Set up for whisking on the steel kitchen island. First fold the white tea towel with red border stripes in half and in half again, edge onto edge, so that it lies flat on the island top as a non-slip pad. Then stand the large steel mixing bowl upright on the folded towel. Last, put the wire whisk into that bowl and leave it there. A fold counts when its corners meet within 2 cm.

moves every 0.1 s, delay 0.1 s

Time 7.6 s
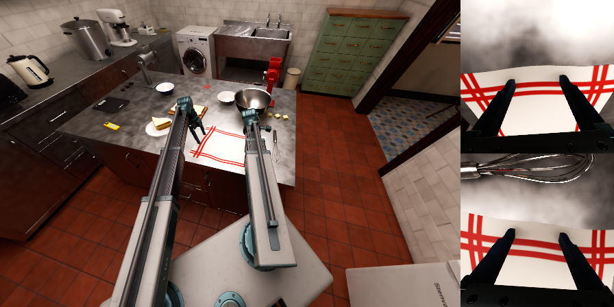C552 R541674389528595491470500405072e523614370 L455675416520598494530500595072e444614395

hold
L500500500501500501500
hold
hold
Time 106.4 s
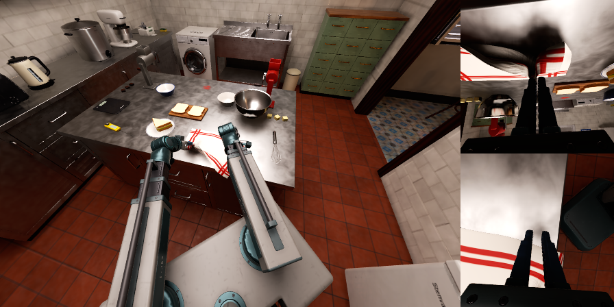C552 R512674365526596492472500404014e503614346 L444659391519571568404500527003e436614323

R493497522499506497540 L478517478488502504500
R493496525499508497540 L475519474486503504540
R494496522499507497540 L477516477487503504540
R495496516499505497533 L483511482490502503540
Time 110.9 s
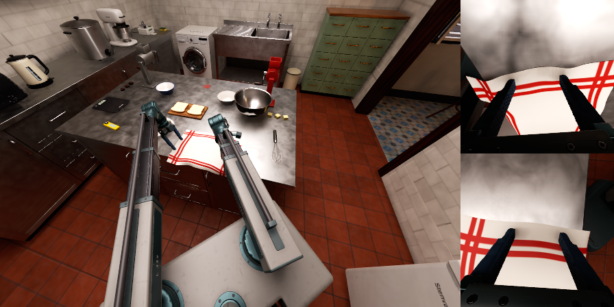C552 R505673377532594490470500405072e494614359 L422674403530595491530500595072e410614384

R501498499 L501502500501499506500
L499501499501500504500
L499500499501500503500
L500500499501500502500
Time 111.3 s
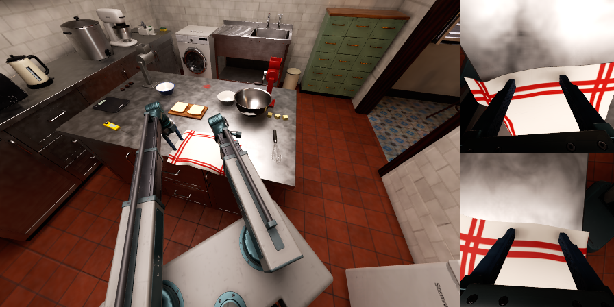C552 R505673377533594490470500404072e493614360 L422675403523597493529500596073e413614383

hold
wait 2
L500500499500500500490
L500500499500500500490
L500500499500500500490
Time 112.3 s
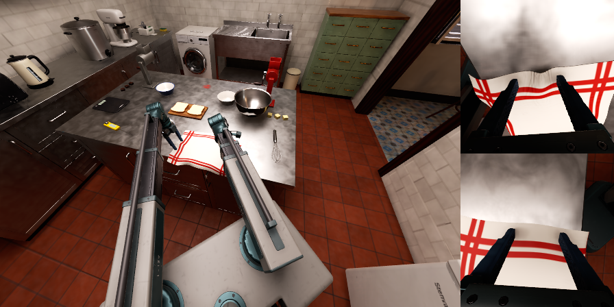C552 R505673377533594490470500404072e493614360 L422675403522597493529500596063e414614383

hold
L500500500500500500490
L500500500500500500490
L500498500499500498490
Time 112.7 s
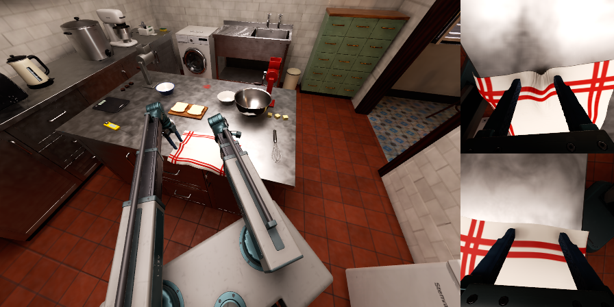C552 R505673377533594490470500404072e493614360 L422675403522597493529500596054e414614383

L500497500498500495500
L500497500499500496490
L500497499500500498490
L500497498500500499490
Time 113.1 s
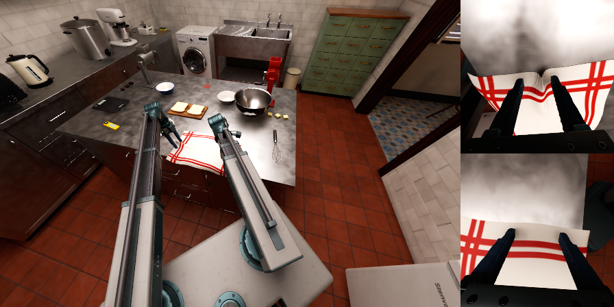C552 R505673377533594490470500404072e493614360 L422674403527596492529500596044e412614384

L500498499500500500490
L500498499500500500464
hold
hold
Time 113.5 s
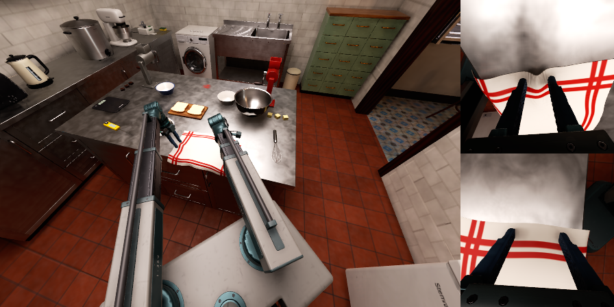C552 R505673377533594490470500404072e493614360 L422674403527596491529500596034e412614384

hold
hold
hold
L500498498
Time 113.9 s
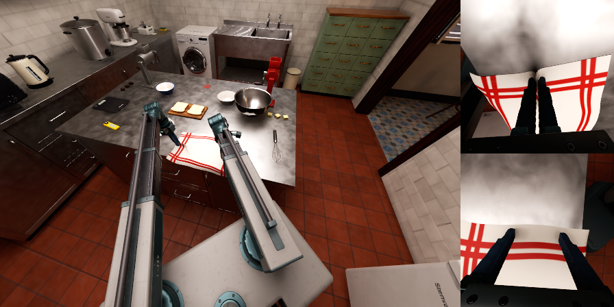C552 R505673377533594490470500404072e493614360 L422674403527596491529500596003e412614384

hold
hold
hold
hold
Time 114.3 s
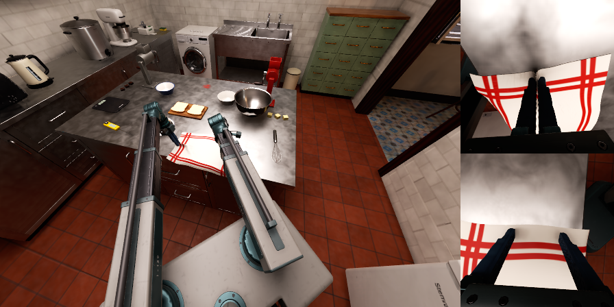C552 R505673377533594490470500404072e493614360 L422674402527596491529500596003e411614383

hold
hold
R499501499501500504500
R499504499502500507500
R500503499503500507500
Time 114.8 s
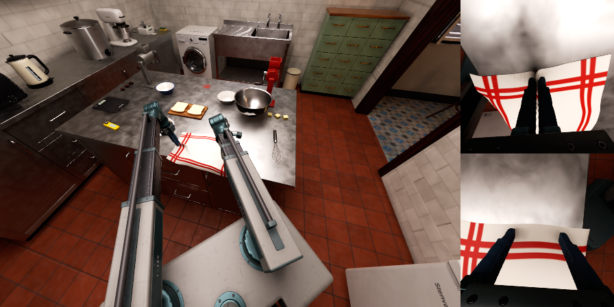C552 R505674377528596491470499405072e496614359 L422674402527596491529500596003e411614383

R500501499502500504500
R499500499501500503500
R500500499
hold
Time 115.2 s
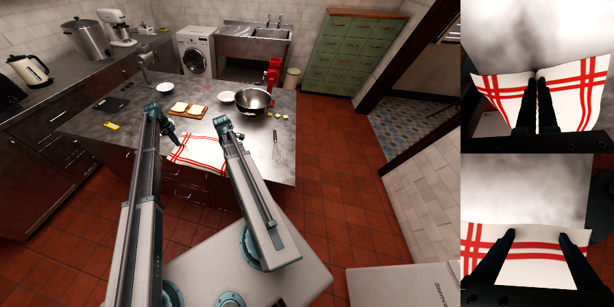C552 R505675377523597493470500405072e498614358 L422674403527596491529500596003e411614384

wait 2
R500500499500500501490
R500500499500500501490
R500500499500500501490
R500500499500500500490
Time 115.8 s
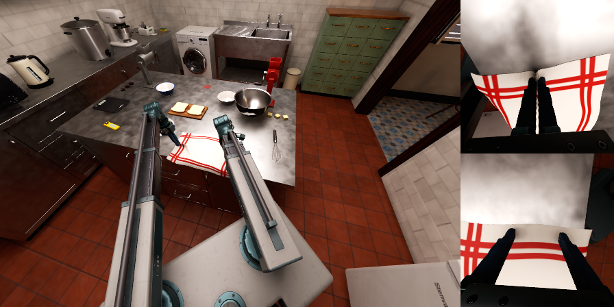C552 R505675377523597493470500405063e498614358 L422674403527596492529500596003e411614384

R500500500499500500490
R500500500499500500490
R500500500500500500490
R500500499500500501490
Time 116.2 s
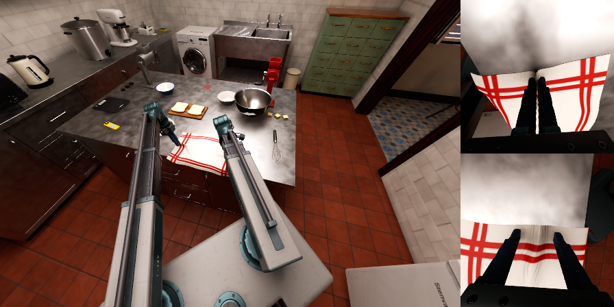C552 R505675377523597493470500405051e498614358 L422674403527596492529500596003e411614384

R500500500500500501490
R501500500499500500490
R501498500499500497490
R501497500498500495490
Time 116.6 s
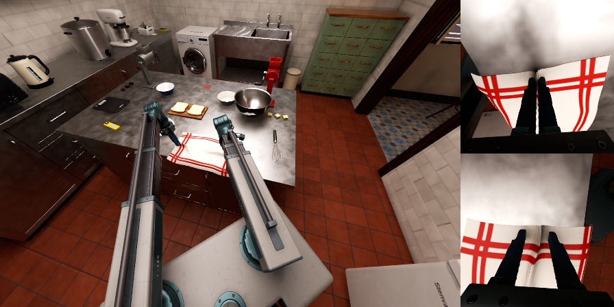C552 R505675377524597493470500405033e497614358 L422674403527596491529500596003e411614384

R500497500498500496490
R500497499499500499490
R500498499500500500490
R501498499500500500483
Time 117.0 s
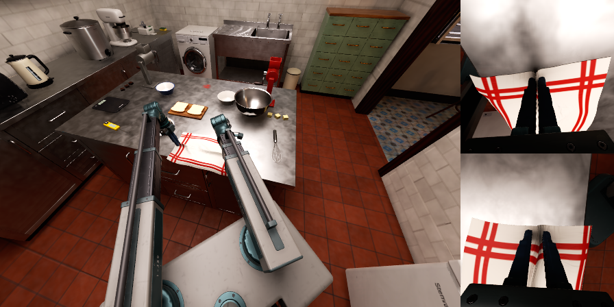C552 R505674377527596491470499405013e496614359 L422674403527596491529500596003e411614384

hold
hold
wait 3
R500499499504500500500 L500499499503500500500
R500499499507500500500 L500499499506500500500
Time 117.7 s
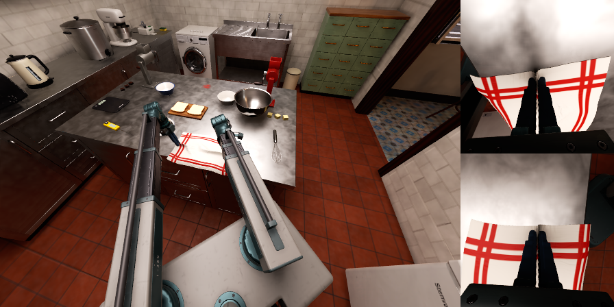C552 R505674377527596493470501405002e496614357 L422674402527596493530499596003e412614382

R500498498509500499500 L500498499509500499500
R500497500511500497500 L500497500511500498500
R501495505513501496500 L501495507513501497500
R501493511514501496500 L503493515514501495500
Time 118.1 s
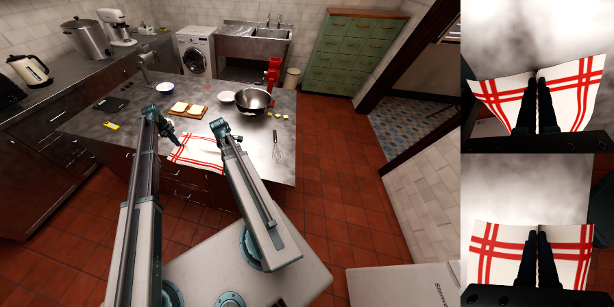C552 R505674377530595505470515406002e495614350 L422674403529595505529486595003e410614375

R502491517515502495500 L505490523516502495500
R503488520517503494500 L505487527517503494500
R503485521518503494500 L505484529518503494500
R504482521518502494500 L505481530518502494500
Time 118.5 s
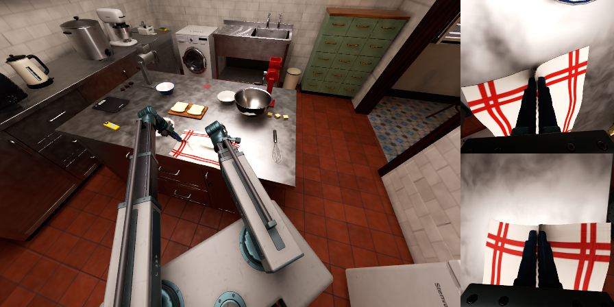C552 R506670385538589526469538413002e492614345 L424670414538589525531462587003e408614373

R503480522517502494500 L505479531518502493500
R503478523517503493500 L506477532517503493500
R503475524517504493500 L506475533517503493500
R503473524517503493500 L507472533517503493500
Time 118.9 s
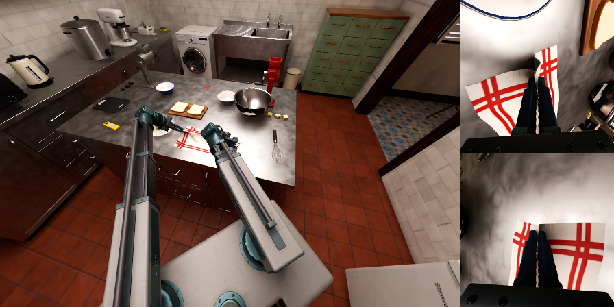C552 R507662395547576545471562427002e488614345 L426662428547576545529439573003e404614376

R503471524517503493500 L507470533517503493500
R503469525517503493500 L507468534517503493500
R503467526517503492500 L506467534517503492500
R503466526517503492500 L507465534517503492500
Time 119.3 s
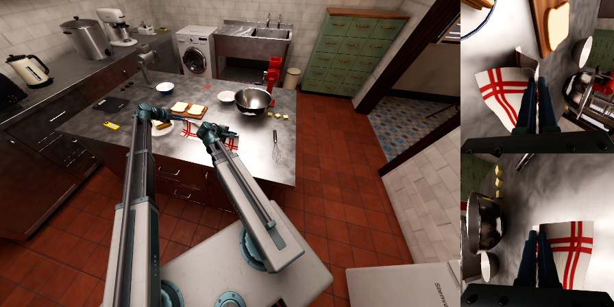C552 R509650406556557559475580446002e484614348 L429650443556557559525420554003e401614383

R503465526517503492500 L507464535517503492500
R503465524516503492500 L507464534516503492500
R502470520514503493500 L506469528514503493500
R502477514510502494500 L505476519510502495500
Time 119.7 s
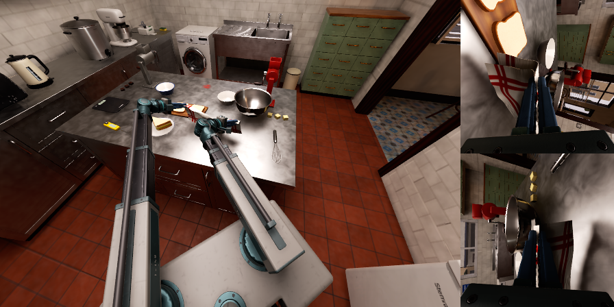C552 R510637417565536567483593467002e480614354 L431637458565536567517407533003e399614393

R501486507506501497500 L503486509505501497500
hold
hold
L500497498500500500500
